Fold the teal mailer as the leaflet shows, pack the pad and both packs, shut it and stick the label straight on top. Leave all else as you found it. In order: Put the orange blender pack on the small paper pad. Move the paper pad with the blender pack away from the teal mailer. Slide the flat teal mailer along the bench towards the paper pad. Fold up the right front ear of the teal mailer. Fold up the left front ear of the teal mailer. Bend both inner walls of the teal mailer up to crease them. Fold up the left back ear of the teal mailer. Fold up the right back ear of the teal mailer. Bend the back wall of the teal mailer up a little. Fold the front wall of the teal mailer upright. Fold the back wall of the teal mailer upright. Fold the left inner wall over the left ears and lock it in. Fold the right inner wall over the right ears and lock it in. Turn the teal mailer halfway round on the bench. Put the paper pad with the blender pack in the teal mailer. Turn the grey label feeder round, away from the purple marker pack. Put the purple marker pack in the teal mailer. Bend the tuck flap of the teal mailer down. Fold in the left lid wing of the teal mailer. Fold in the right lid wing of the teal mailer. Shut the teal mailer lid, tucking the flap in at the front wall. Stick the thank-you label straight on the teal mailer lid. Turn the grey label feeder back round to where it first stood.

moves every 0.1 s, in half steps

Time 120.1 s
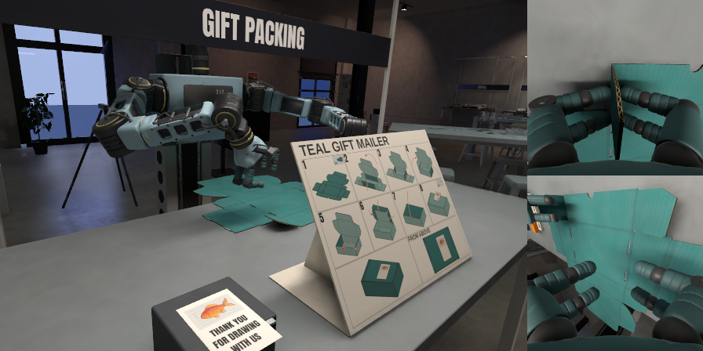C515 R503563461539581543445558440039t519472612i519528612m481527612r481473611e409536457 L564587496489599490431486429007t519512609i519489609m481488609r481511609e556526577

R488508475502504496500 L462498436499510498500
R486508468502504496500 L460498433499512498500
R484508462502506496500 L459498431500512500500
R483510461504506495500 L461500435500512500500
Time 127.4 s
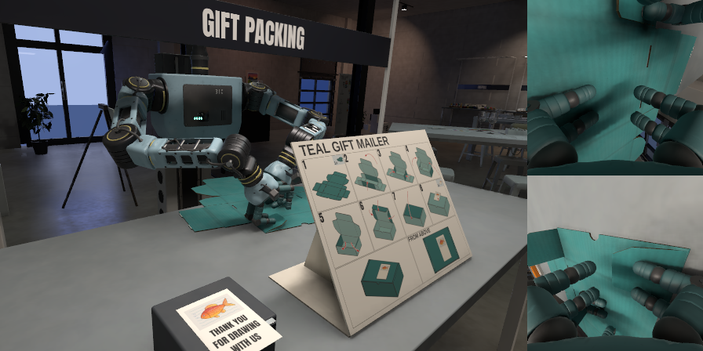C515 R514586453551580530430559460038t519472612i519527611m481527611r481473611e413544461 L503587480451583472428444459041t519527612i519470614m481470614r481527612e550538569

R491462497e491478487 L538432525
R472424495 L561428541i500500498m500500498
R452400494 L583444555i500504496m500505496
R422402495500498500500 L602464566i500505496m500505496
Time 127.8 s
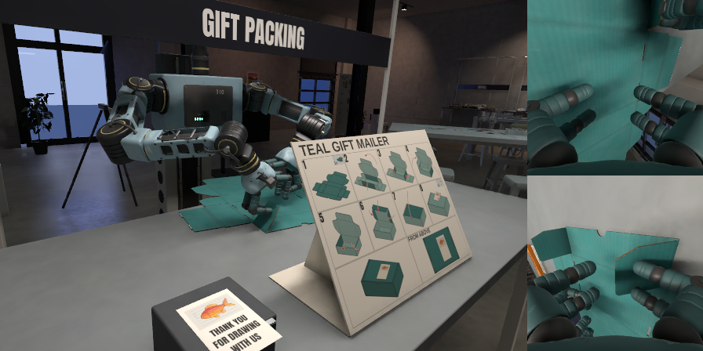C515 R511576452551581529430559460038t519472612i519527612m481527611r481473611e409540459 L512576485451582471429443459041t519527612i519470614m481469615r481527612e554534576

R392426501499498503500 L613478571m500504497e524478578
R362462506 L617488573
R344494509 L618492572m500501499
R335522505 L620500571
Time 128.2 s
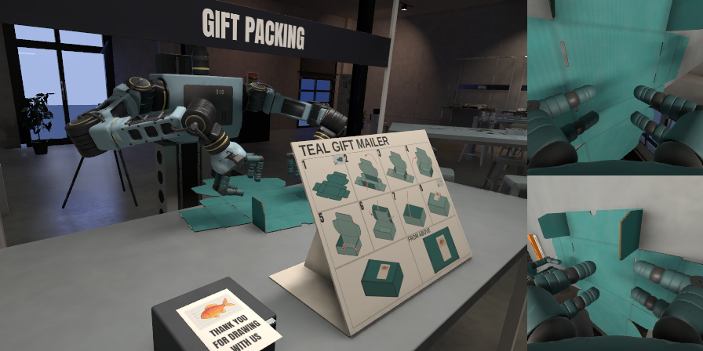C515 R490567452551582528429558459038t519472612i519527612m481527611r481473611e389537457 L531574497450582471429442459039t519527612i519472612m481473612r481527612e558530590

R337540501 L623508572
R347556499 L625514570
R365566497 L622518567
R400562498 L615526563
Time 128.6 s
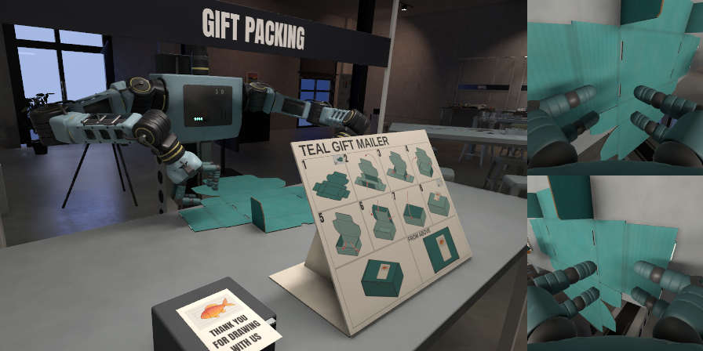C515 R467574452551582528429558459038t519472612i519527612m481527611r481473611e365531465 L550575507450582471429442459039t519527612i519472612m481473612r481527612e558529598

R431554498 L602534554
R464534500 L576540541e500500500
R484516501499500503500 L548538525
L525524512
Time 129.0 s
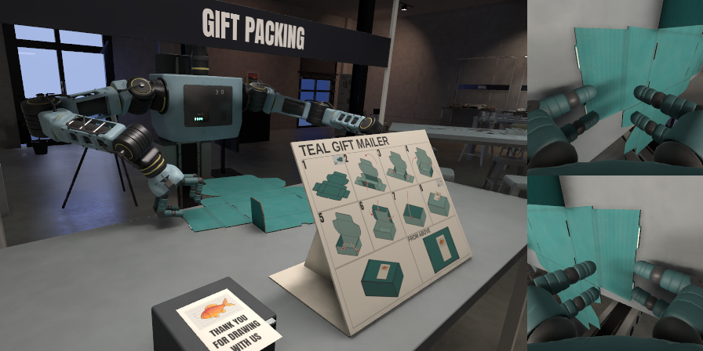C515 R455582452550582529429558459038t519472612i519527612m481527611r481473611e358528468 L567581516450582471429442459039t519527612i519472612m481473612r481527612e558530599

L509512506
R498500501
hold
hold
hold
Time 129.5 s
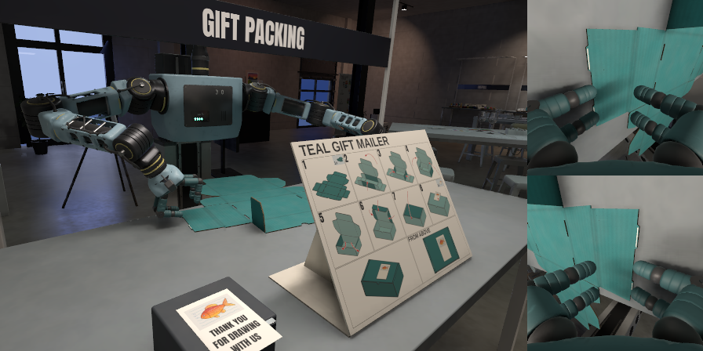C515 R455583452549582528429557459038t519472612i519527612m481527611r481473611e359528468 L568583517450582472429443459039t519527612i519472612m481473612r481527612e558530599

hold
hold
R500500500
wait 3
R501506502 L500506500
R502514503 L499514498
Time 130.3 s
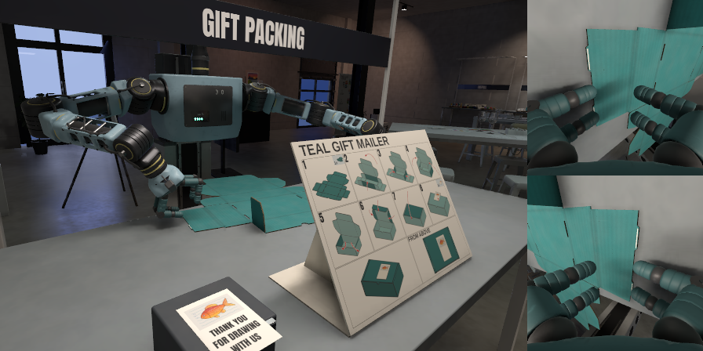C515 R455583452549582528429557459038t519472612i519527612m481527611r481473611e359528468 L568583517450582472429443459039t519527612i519472612m481473612r481527612e558530599

R504522502 L499522498
R505526504 L498526497
R504522502 L497522499
R502516503 L497516499
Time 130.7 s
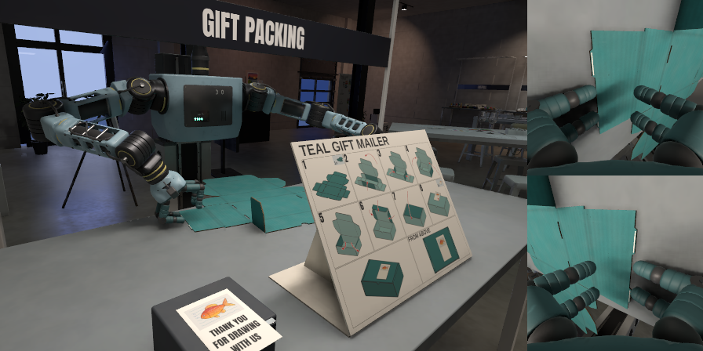C515 R456587452549582529429557459038t519472612i519527612m481527611r481473611e360530468 L568587516450582472429443459039t519527612i519472612m481473612r481527612e558531598

R506508506 L491508497
R511504509 L486504493
R514500510 L483500492
R513498508502500499500 L487500495498500501500
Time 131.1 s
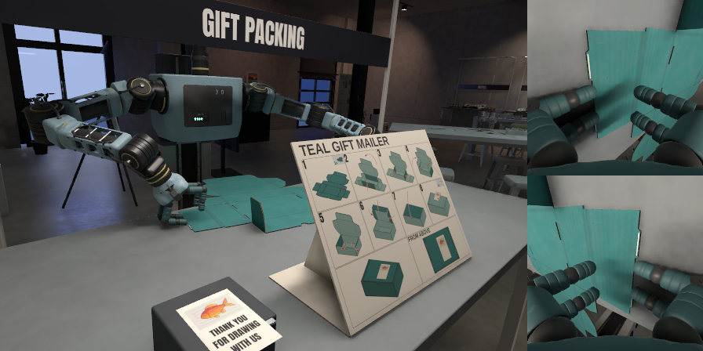C515 R458588453549582528429557459038t519472612i519527612m481527611r481473611e361531467 L566588515450582472429443459038t519527612i519473612m481473612r481527612e558532598

R508494504502500496500 L491496497497500502500
R505492504503498493500 L492492498496500505500
R506492501 L492492498496498505500
R508496494502496496500 L488494501498496504500
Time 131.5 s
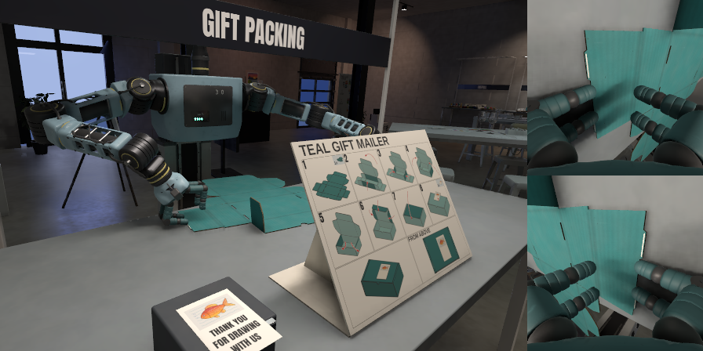C515 R458587453551581529430558460040t519472612i519528612m481528612r481473611e361531467 L566588515449581471430442459039t519527612i519472612m481472613r481527612e558532598

R510498483502492499500e525512488 L484498501498492501500i500501499m500502499
R514498471502488499500m500499499 L479498502498490501500m500502498
R518498462502486499500i500498498 L476498500498486501500
R520498458501486497500 L474498501498486501500
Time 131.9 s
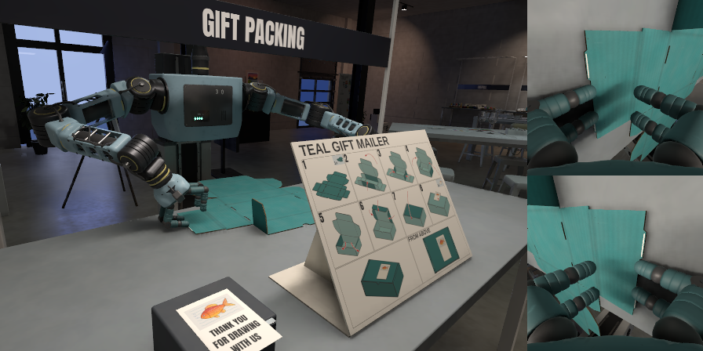C515 R460587448549581533432559456040t519472612i519528612m481528612r481473611e365534465 L564587516451581468432441456039t519527612i519472612m481472612r481527612e558531601

R520500458499486498500m500498499 L472498502499486503500i500501499m500502498
R519500463499486498500i500498498 L472498502499486503500
R517500472499488498500i500498498 L477498501498488501500i500501499m500503498
R515498483501492497500m500499499 L483498500497492502500i500501499
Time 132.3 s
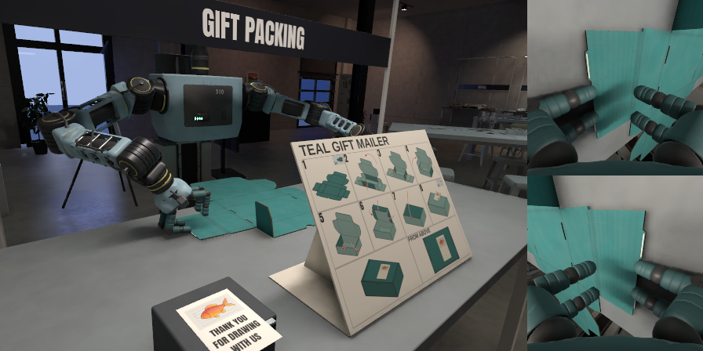C515 R462587440547581536436559451039t519472612i519528612m481528612r481473611e372537463 L561587516453581464436441450038t519527612i519473612m481472612r481527612e557531606

R510490493504496495500 L489490498494496506500
R506480501508498490500i500498498m500499499 L491480497492498510500
R506466506512498485500 L489466495488498515500m500503498
R508456509514498481500i500498498m500499499 L488456493485500520500
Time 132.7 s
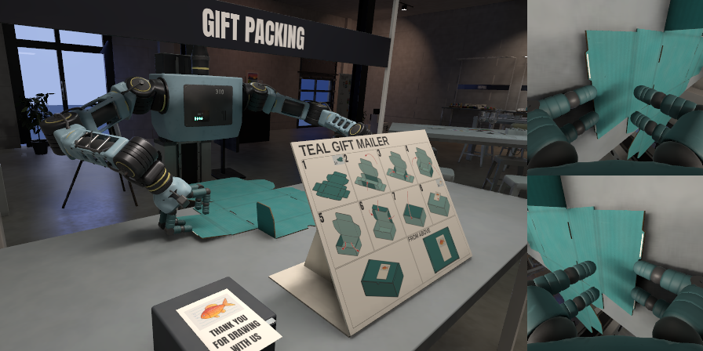C515 R463584439549578539439563452039t519472612i519527611m481527611r481473611e374537462 L560584516451578461439437451038t519527612i519473611m481472612r481527612e557530608

R514450514514498481500 L483450490483500518500
R520452518512500485500 L477450484488500515500i500500501
R525456522 L472456480i500499501
R528462527502498499500i500500501m500501501 L470462477498500501500m500501500
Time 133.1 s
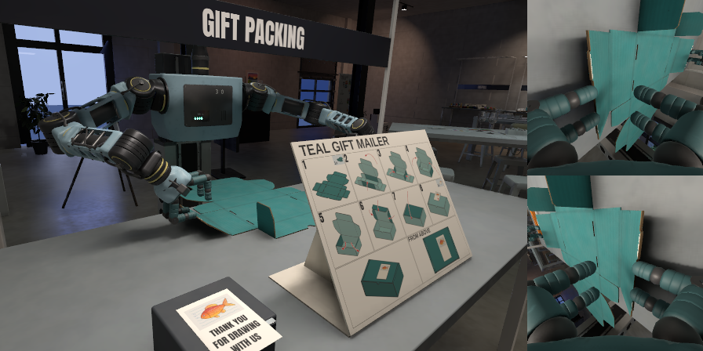C515 R465576441555571544445571456037t519472612i519525610m481526610r481473611e373537462 L557576514445571456445429456037t519527612i519474611m481474610r481527612e557530609

R531468528497498502500i500501501 L467470476502500496500
R528474527494498506500m500502502 L467474476504500495500i500498502m500499501
R517474525494500506500i500501502 L472474487506500494500
R501472526496500508500i500502502m500502502 L473472503507500493500m500498501
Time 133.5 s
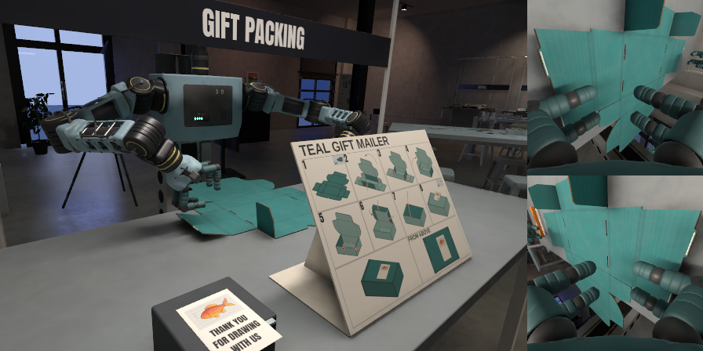C515 R470572444553573543443568454037t519472612i519526610m481526611r481473611e375536461 L553572511447573457443431454038t519527612i519473611m481474610r481527612e558528607

R479472541492500510500i500501501 L464470529508500490500
R463476563491500511500 L444476550508500487500i500501500
R452496590489500512500 L425496567510500486500
R447520603491500511500 L412520574509502489500i500501499
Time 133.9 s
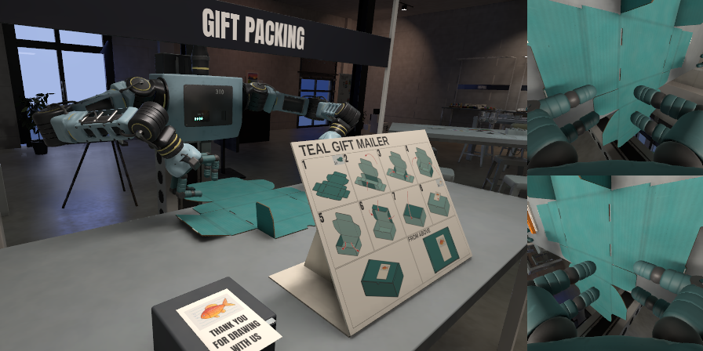C515 R465568454548579538438561451038t519472612i519527612m481528612r481473611e368532463 L545568517453579461439439451039t519527612i519472612m481473611r481527612e557525614

R453550599494500509500 L415550567507502493500
R463566585 L426566555505502497500
R477566559 L447566536
R487554538 L466554521
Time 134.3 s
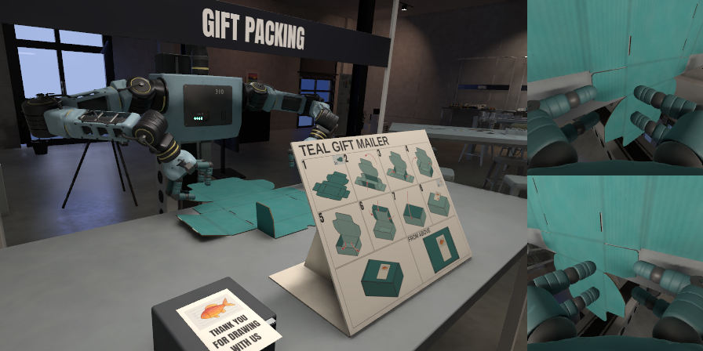C515 R459576467545582535436557449038t519472612i519527612m481528612r481473611e359528467 L533576527455582464436443449038t519527612i519473611m481473611r481527612e554523623

R493534519 L484534508
hold
hold
hold
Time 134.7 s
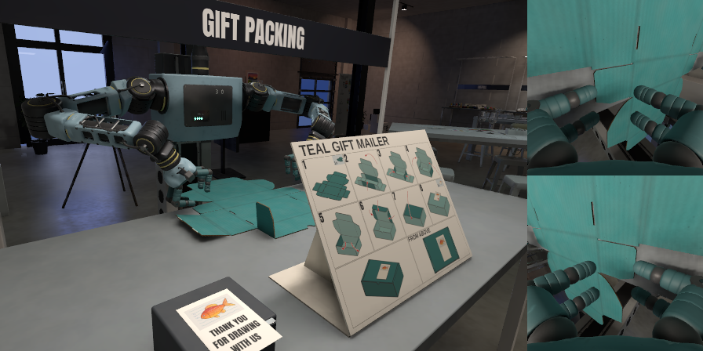C515 R458582471545582536436558449038t519472612i519527612m481528612r481473611e359528468 L530582528455582464436442449038t519527612i519473611m481473611r481527612e554524623

hold
R501508502 L496508501
R502518503498500501500 L492516498
R503528505 L488526496
R504530507 L489530495
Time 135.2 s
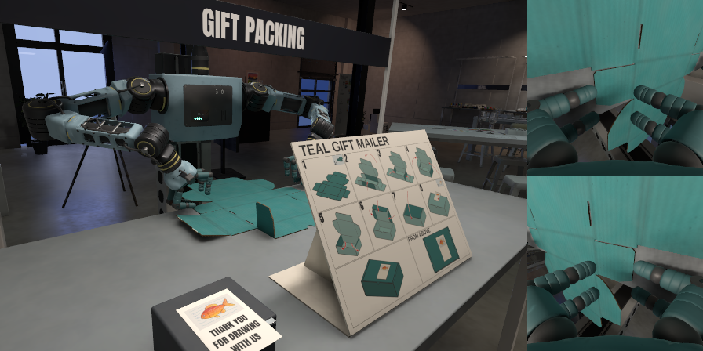C515 R458584471545582536436557449038t519472612i519527612m481528612r481473611e359530468 L529584528455582464436443449038t519527612i519473611m481473611r481527612e554525622

R503524508 L491526497
R502518506 L493518497
R504510507 L491510497
R507504507 L489504495
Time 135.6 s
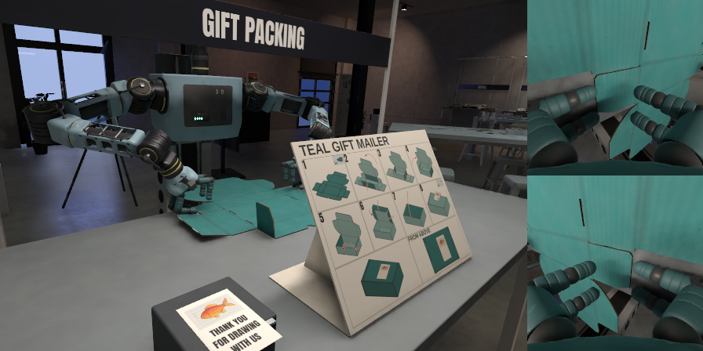C515 R459588472545582536436557449038t519472612i519527612m481528612r481473611e360531468 L528588527455582464436442449038t519527612i519473611m481473611r481527612e554526621

R512500511e513506494 L487502492
R513498513e512502492 L486500490
Re508502494 Le505498489
L491498494
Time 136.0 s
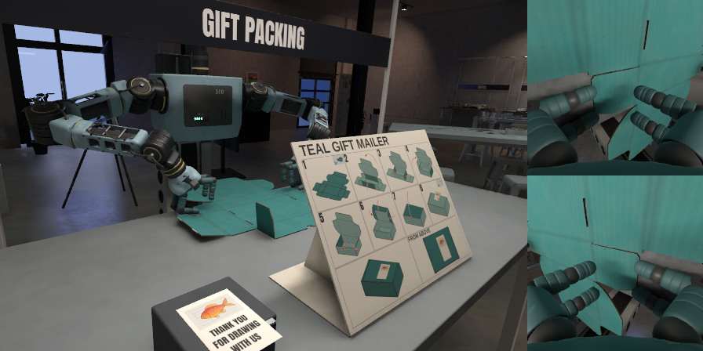C515 R460588473544583535435556449039t519472612i519528612m481528612r481473611e361531467 L526588526455582465436443449039t519527612i519473612m481472612r481527612e554527620

R506496508506498494500m500499499 L492496496496500505500
R504492507509498489500 L492490496491500511500
R503486508513498484500m500498498 L493486497487500516500
R503484508515498483500i500498498 L492482498483500518500
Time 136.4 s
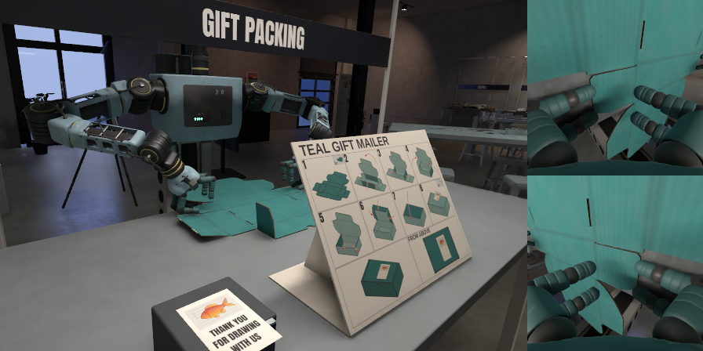C515 R460587473547580537437560450040t519472612i519529613m481529613r481473611e360531468 L526587526453580463437440450039t519527612i519472612m481472612r481527612e554526621

R504480509519498478500 L492480498481500522500
R504478509521498474500i500497498m500497498 L491476497479500526500m500502499
R507474510525500469500m500498498 L492474496477500530500
R507472510525500469500 L490472492474500530500i500502499m500502499
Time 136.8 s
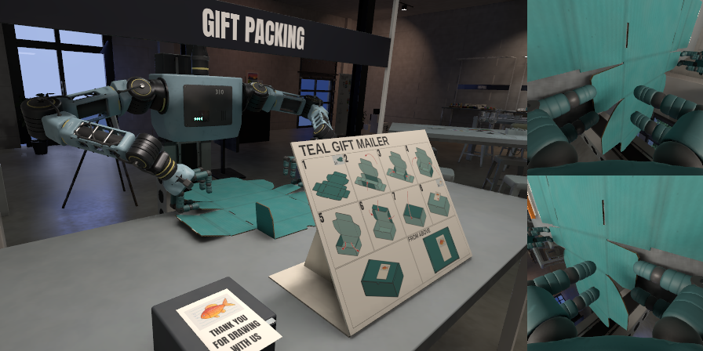C515 R460583473556570545445571456038t519472612i519527611m481527611r481473611e357528469 L527583526444570456446428457039t519527612i519472612m481472612r481527612e553524624

R511472512519500478500 L487472492481500522500i500501499
R514474514 L483474490
R516474516506498494500i500502502m500501502 L482474488m500499501
R516476516m500502502 L481476486i500499502
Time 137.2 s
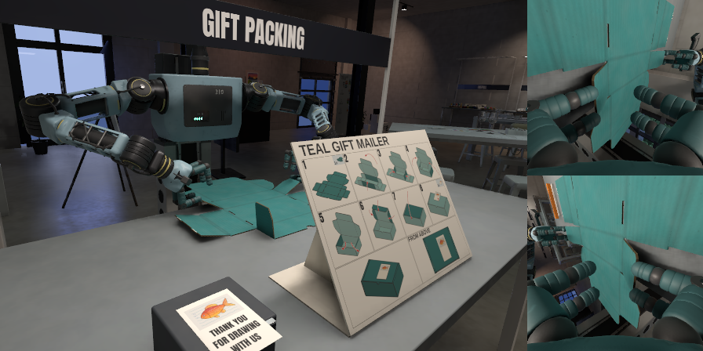C515 R461577474563559550454581463036t519472612i519525609m481525609r481473611e356527470 L525577525437559450454419464036t519527612i519475610m481475609r481527612e552524626

R514480514i500503503m500503503 L482478488i500498502m500498503
R513484513i500503503 L485480488i500497503m500497503
R502490503498500501500i500504504m500504503 L492480488501500497500
R488500493496500505500i500504504m500504503 L502478484506500491500m500497503
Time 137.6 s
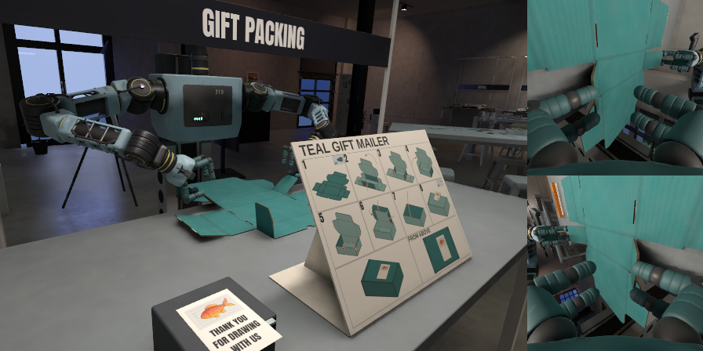C515 R463574475563558551454581464037t519472612i519525610m481525610r481473611e356527469 L523574524436559450454419464037t519527612i519474610m481474610r481527612e553523625

R472516480492500510500i500504504m500504503 L504470463514500481500i500497502m500497503
R462530472490500514500i500501501m500501500 L502462438521500474500i500499501m500499501
R462544472488500515500i500499499m500499499 L485466409523498473500i500500499
R471552479489500512500m500499499 L467482390519498475500i500501499m500501499
